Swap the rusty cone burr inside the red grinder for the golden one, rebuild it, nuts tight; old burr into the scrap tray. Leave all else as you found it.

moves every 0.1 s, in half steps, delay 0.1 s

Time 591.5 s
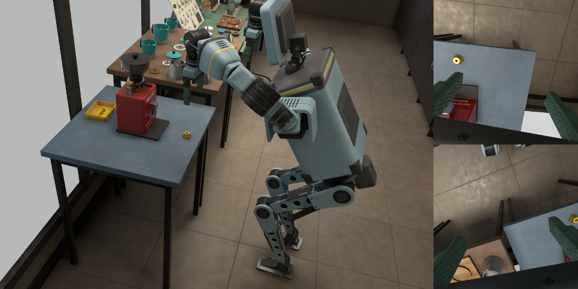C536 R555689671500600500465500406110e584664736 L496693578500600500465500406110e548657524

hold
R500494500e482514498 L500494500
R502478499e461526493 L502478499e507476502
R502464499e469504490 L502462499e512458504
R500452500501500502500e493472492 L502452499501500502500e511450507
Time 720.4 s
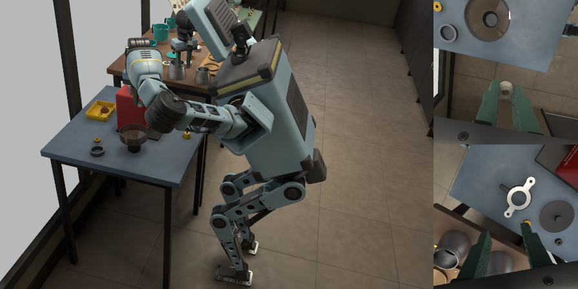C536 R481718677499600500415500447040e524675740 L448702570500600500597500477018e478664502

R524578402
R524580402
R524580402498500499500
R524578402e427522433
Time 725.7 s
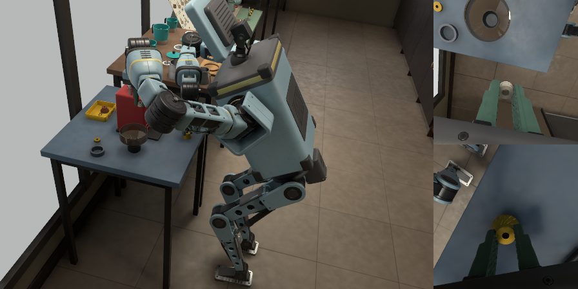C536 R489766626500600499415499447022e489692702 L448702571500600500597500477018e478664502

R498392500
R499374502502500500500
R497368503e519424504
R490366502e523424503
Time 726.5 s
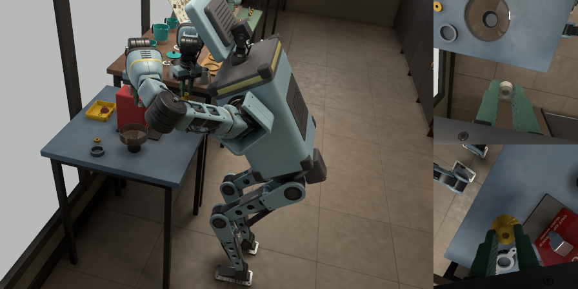C536 R483713627499600499415499447022e496666703 L448702570500600500597500477018e478664502

R389432524e499482480
R375458528
R369480527502500501500
R367496528
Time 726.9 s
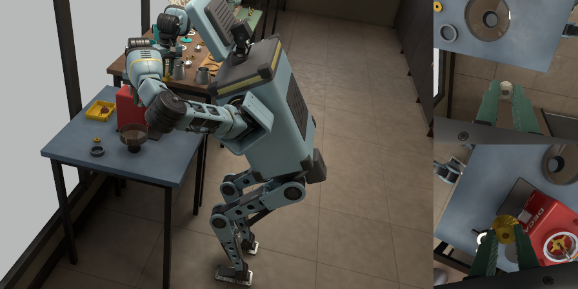C536 R459700633500600499415500447022e494665697 L448702570500600500597500477018e478664502

R373502528
R398504522
R431504514
R465504508
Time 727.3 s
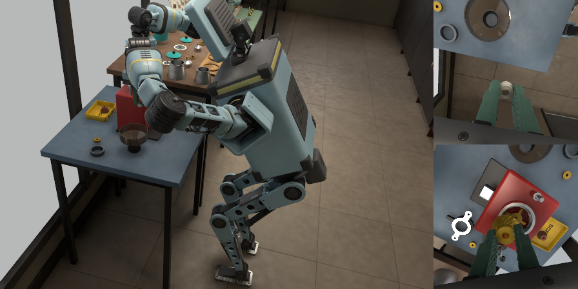C536 R435699638501600499415500447022e490667686 L448702570500600500597500477018e478664502

hold
hold
hold
R500500498
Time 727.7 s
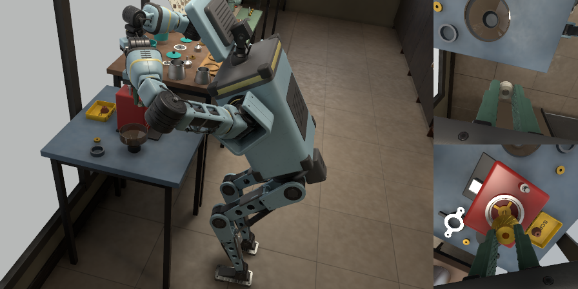C536 R432700639500600500415500447022e490668685 L448702571500600500597500477018e478664502

hold
R500508500
R501522504
R503532503500508500500
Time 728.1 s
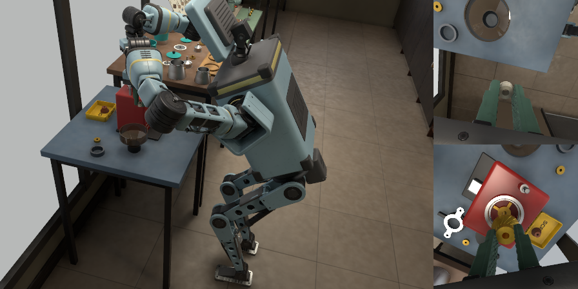C536 R432702639499600500415500447022e490669686 L448702570500600500597500477018e478664502

R502530501500522498500
R502524500500538498500
R500518500500550500500
R500516500500560500500e503496505
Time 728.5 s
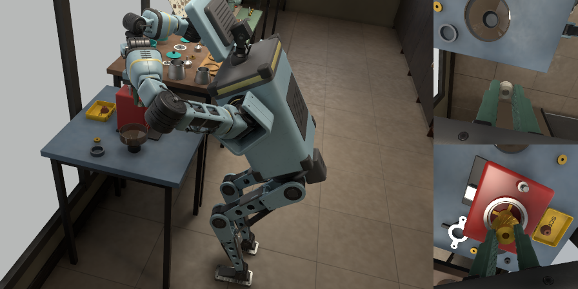C536 R433708639500600500404500471022e489671689 L448702570500600500597500477018e478664502

R500512500500566500500
R502506500500570500500
R502506500500570500500
R500506500500556500500
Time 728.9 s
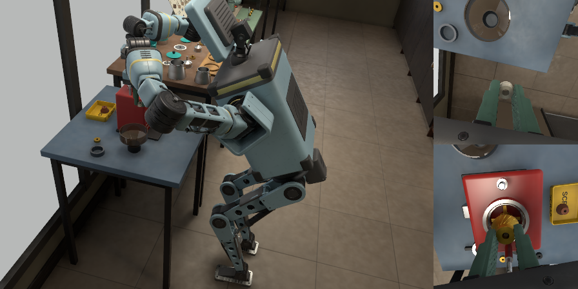C536 R433710639500600500402500522022e490670689 L448702570500600500597500477018e478664502

hold
R500498500500506500500
hold
hold
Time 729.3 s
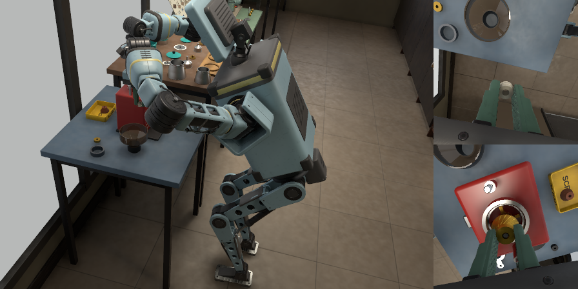C536 R433710639500600500406500534022e490670689 L448702570500600500597500477018e478664502

R502514500
R502526500
R500530500
R500524500
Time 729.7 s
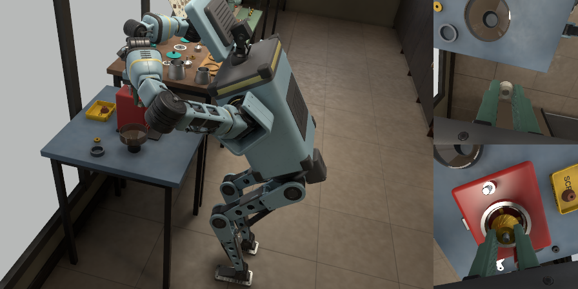C536 R433714639500600500406500533022e489672690 L448702571500600500597500477018e478664502

R500518500
R500512500
R500506500
hold
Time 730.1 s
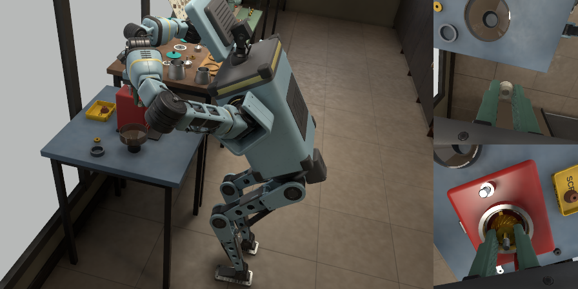C536 R433717639499600500406499534022e489673691 L448702570500600500597500477018e478664502

hold
R500506500500500498518
hold
hold
hold
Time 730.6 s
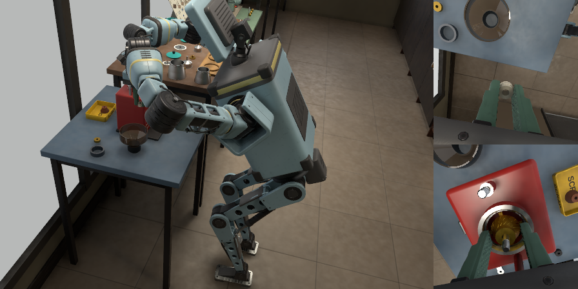C536 R433718640500600500406500534040e489674691 L448702570500600500597500477018e478664502

R502486500 L497500513
R500464500 L492500537
R500444500 L486500569
R500432502 L479498602
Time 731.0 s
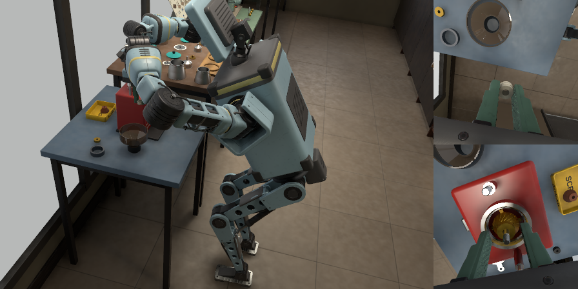C536 R433711639500600500406500534040e490670689 L446702578500600500597500477018e474662509

R494438528500500502496 L473498621e460472610
R485460576 L471500630e465476621
R477480612500498500500 L470500633e470486626
R473494630 L470498635e478494633
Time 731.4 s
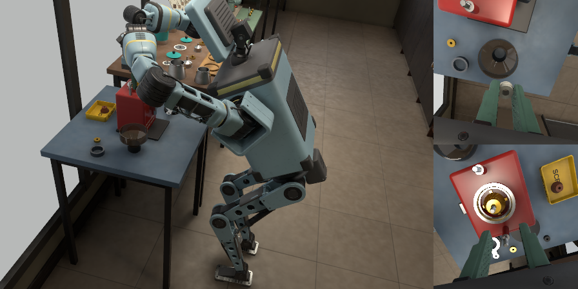C536 R430701653499600500406500533036e493667694 L440701606501600500597499477018e466658535

R473502630500496500500 L471498630500502502500e489500634
R476506631502496500500 L473498628e499508636
R475516629502496500500 L477498610e508512621
R474534625500496500500 L482500580e512512592
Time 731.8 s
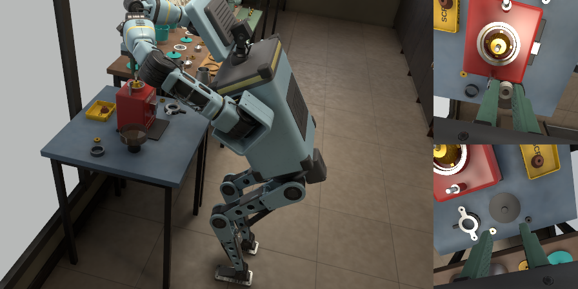C536 R425702682500600500405500530036e495670704 L435701633501600499597499476018e465659564

R477556612500496500500 L486500546
R482580597502496501500 L494498518
R485602576502496501500
R491618549500496500500 L500500498
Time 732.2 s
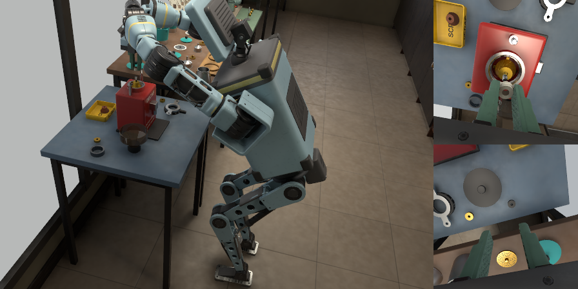C536 R421719703500600500404500527036e496679712 L433701639500600500597500476018e466660571

R494628528500496500500
R497632513
R500630502500498502500 L500500500
R501628498500496500500e499558506
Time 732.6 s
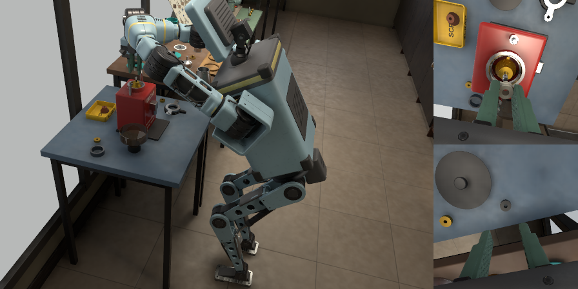C536 R420747707500600500403500525036e497693717 L433701639500600500597500476018e466660571

R500610500e497548497
R500580498e497538495
R500546500499500502500e498524500
R500520500e500510502
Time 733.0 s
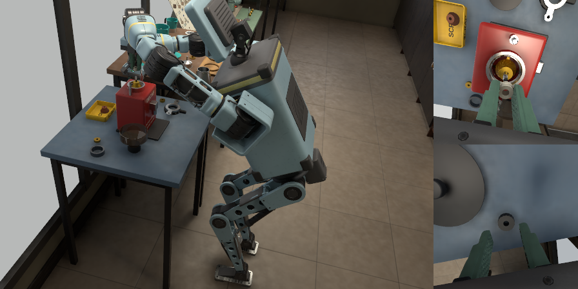C536 R420766707500600500403500524036e496701716 L433701639500600500597500476018e466660571

hold
hold
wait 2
R500502498 L500518498
R497506495 L498536499500502500500
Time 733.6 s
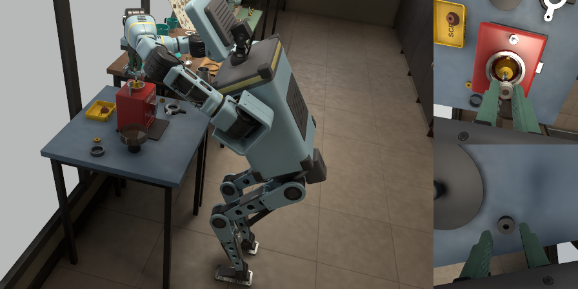C536 R420766707499600500403500524036e496702717 L433702639500600500597500476018e466661571

R497512495 L498542499500510500500
R498516499 L498536500500522500500
R500518500 L500528500500538500500
R500518500 L502522500500552500500
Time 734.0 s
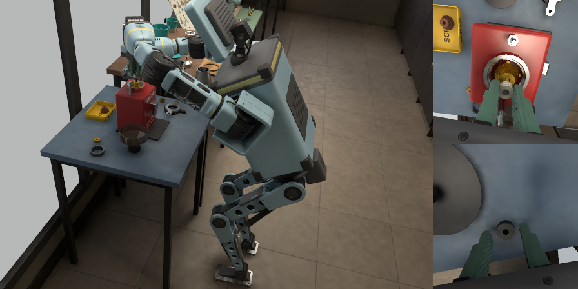C536 R420770707500600500403500524036e496703715 L433710639500600500592500460018e463665569

R500514500 L500516500500562500500e495510495
R500510500 L500512500500568498500e497508497
R500504500 L500510500500566498500e495512497
L500510500500560500500e495510497
